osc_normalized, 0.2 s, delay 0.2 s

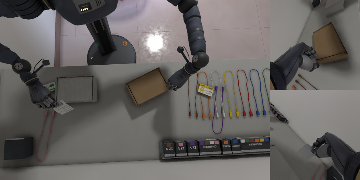R 412 -371 1009, 56 5 -82, 82 9 57, 0, tips 15 43 124, 21 54 125, 4 53 125, -12 47 121, -28 51 109. L 547 252 933, 0 0 -100, -31 95 0, 21, tips 15 -29 124, 21 -65 126, 4 -65 125, -12 -65 122, -28 -68 109. Base. Camera 614 -19 1778, -12 7 -99, 41 91 1

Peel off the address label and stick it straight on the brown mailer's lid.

[0.051, 0.280, -0.019, -0.004, -0.068, -0.001, 1.00, 0.000, 0.000, 0.000, 0.000, 0.000, 0.000, 0.000, 0.000, 0.000, 0.000, 0.000, 0.000, 0.000, 0.000, 0.000, 0.000, 0.000, 0.000, 0.000, 0.000, 0.000, 0.55, 0.000, 0.000, 0.000, 0.000, 0.000, 0.000, 0.000, 0.000, 0.000, 0.000, 0.000, 0.000, 0.000, 0.000, 0.000, 0.000, 0.000, 0.000]
